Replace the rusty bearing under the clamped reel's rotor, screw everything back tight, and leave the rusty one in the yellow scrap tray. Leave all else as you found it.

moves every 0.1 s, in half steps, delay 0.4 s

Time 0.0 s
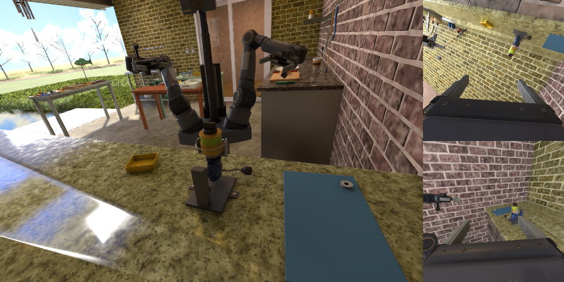C527 R432514483573509433433495426110e414517596 L558526469424507436563529428110e556499564

hold
B504502495
B514506482
R501500496 B527512465
B540517449
B549520438
B553522432
B551521434
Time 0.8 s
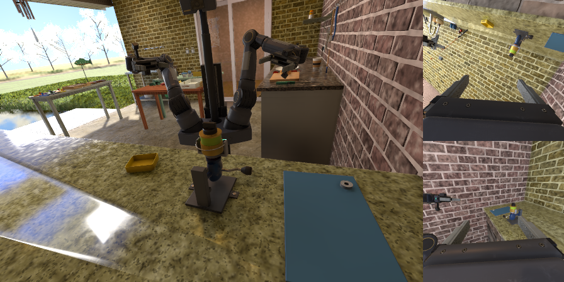C527 R431514483571508430430495429110e416517595 L557526464422507438561528426110e558499561

B546519441
B538516452
B525511468
B512505484
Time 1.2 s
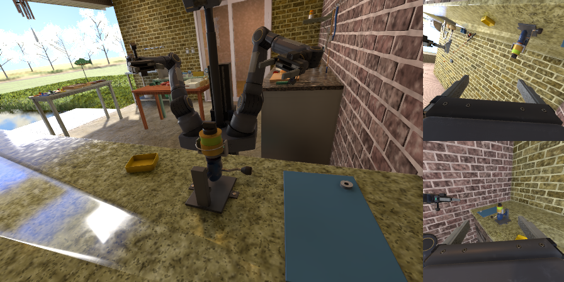C527 R426514471557509418418495443110e430516587 L546526430412507454546529416110e564499529

hold
hold
hold
hold
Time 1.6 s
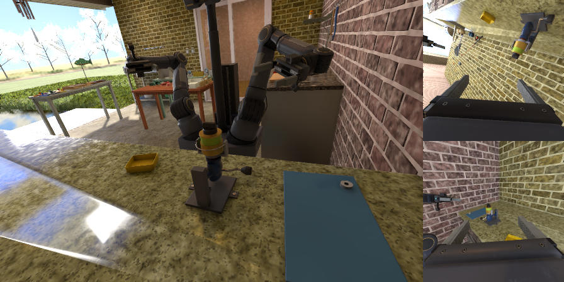C527 R421514464546509412412496453110e441517578 L535527408406507466535529411110e565499501

hold
hold
hold
R500496500 L500496500
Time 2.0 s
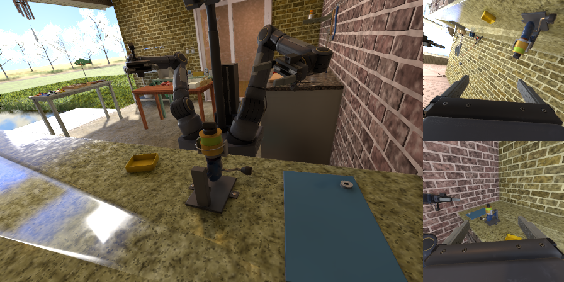C527 R420514466546509412412495453110e442517578 L535526410406507465535529411110e565499500

R500484500e500484500 L500484500e500484500
R500468500e500466500 L500468500e500466500
R500454500e500456500 L500454500e500456500
R500448500e499456498 L499448498e499458503
R499450498e499456498 L499450498e499460503
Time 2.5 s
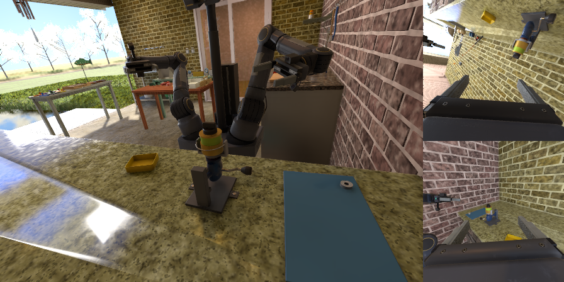C527 R420514466546509412412495453110e442517578 L535526409406507465535529411110e565499500

R499456498e500456500 L500456500e500458500
R500464500e501458502 L500464500e499456498
R500476500e499466503 L500476500e499462496
hold
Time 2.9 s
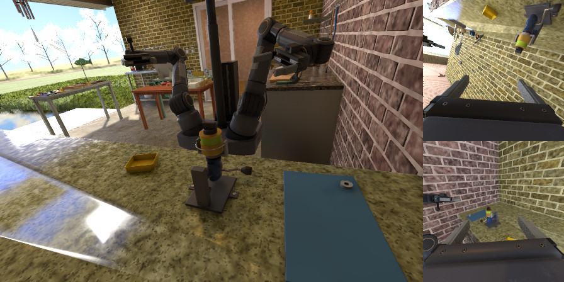C527 R421505466546509412412495453110e442509578 L535517409406507465535529411110e565492500

hold
hold
hold
R500500500
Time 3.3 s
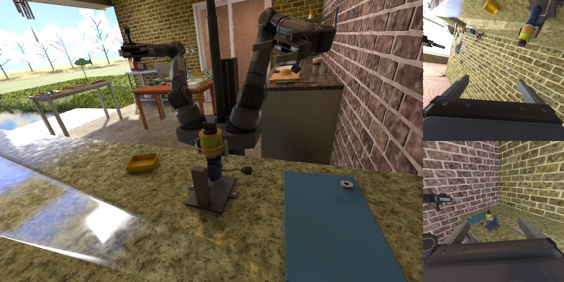C527 R420497466546509412412495453110e442500578 L535509409406507465535529411110e565483500

L499500498
L498504497497504495500
L492512491494508487500
L486520483490516478500
L480528477483522468500
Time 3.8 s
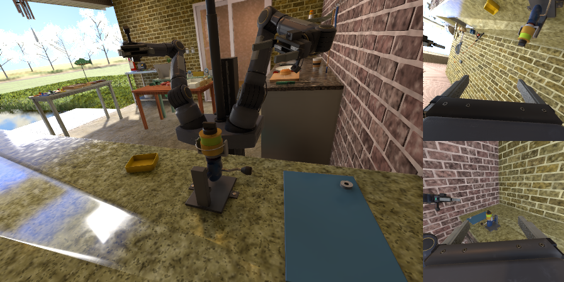C527 R420497466546509412412495453110e442500578 L535509409406507465535529411110e565482500

L477534472479530461500
L472542466471538454500
L469548458466548450500
L467552455462554448500
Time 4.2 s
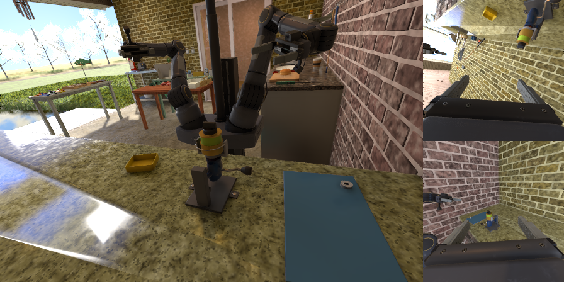C527 R421497466546509412412495453110e442500578 L533512408405514471532522408110e566481496

L464552450459562446500
L457550444454568446500
L454548439454572449500
L450542437456576453500e445508404
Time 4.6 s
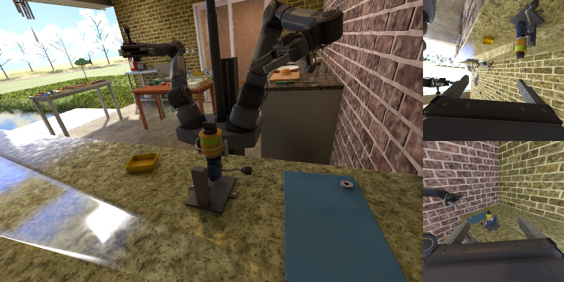C527 R421497466546509412412495453110e442500578 L527520401409541492507495400110e566479480

L445536433457578454500e430510407
L437528436458578456500e423512419
L435522440461574461500
L434516446466568465500
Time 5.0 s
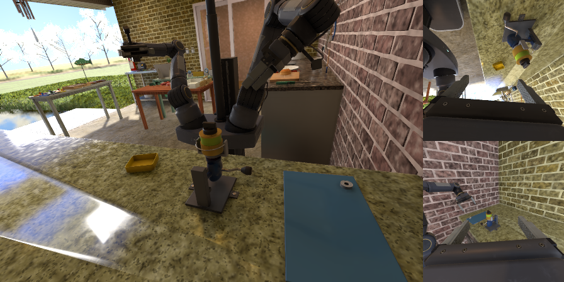C527 R420497465546509412412495453110e442500578 L519531389433573513453472416110e561479459

L434510453470560470500
L437506460475554474500
L447502471481544479500
L459500479484532484500
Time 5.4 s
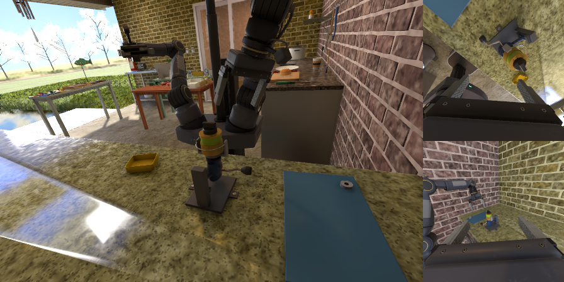C527 R420497465546509412412495453110e442500578 L506538375470594516409477466110e546482441

L469498487488524489500
L484498494494512494500
L496500498
hold
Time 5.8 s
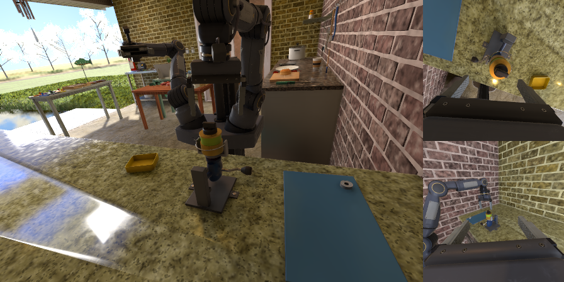C527 R420497465546509412412495453110e442500578 L493540366494600505401494508110e532486433

L504498502500500500500
hold
L502498503500504500460
L501500502498518501460
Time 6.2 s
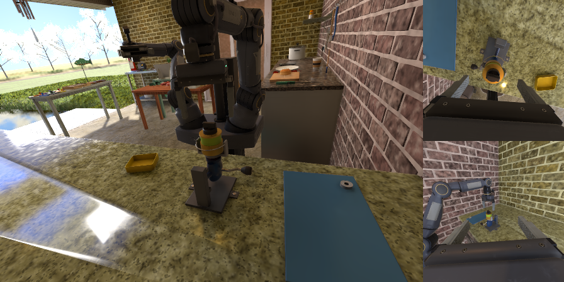C527 R420497465546509412412495453110e442500578 L488540364500600500402500519110e527488431

L501500502498538501460
L501500502500566500500
L501502502500586500460
L501502502500598500464
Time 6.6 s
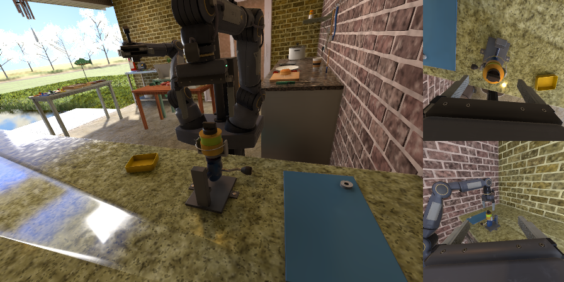C527 R420497465546509412412495453110e442500578 L488540364500600501402500520110e527488431

L504500502500606500500
L502500503500608500500
L502502503500606500500
L501502502500608500500
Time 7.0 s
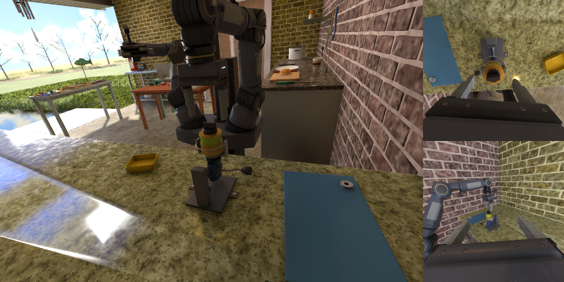C527 R420497465546509412412495453110e442500578 L488540364500600500420500560079e529488430

L501502502498608501500
L501502502498604501500
L502500503500604500500
L502502503500608500500
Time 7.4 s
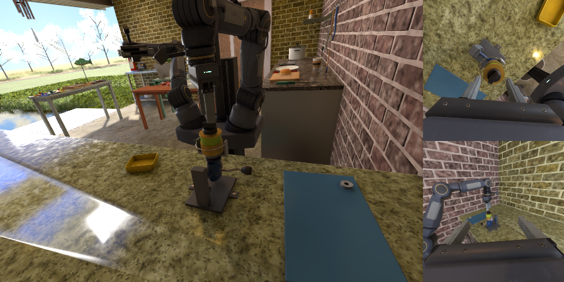C527 R420497465546509412412495453110e442500578 L488541364500600500485500599057e532489428

L501502502500606500500
L503502501498608501500
L501500502498606501500
L502500503500600500500
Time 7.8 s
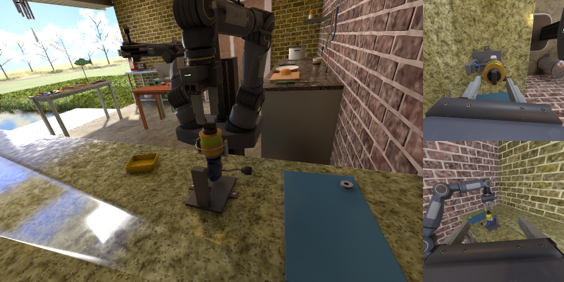C527 R420497465546509412412495453110e442500578 L489541364500600500559500581057e534490427

L502502503500594500500
L501500502500572500500
L501498502500550500500
L501500502500526500500
